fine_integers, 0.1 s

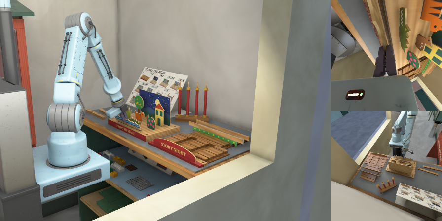R 465 194 81, 38 0 -92, 92 -2 38, 3. Camera -467 -1150 603, 64 71 -28, 75 -67 1
46519,19424,8144,20259,19913,3992,276

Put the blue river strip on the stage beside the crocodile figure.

47521,19244,7822,20261,19912,3988,0
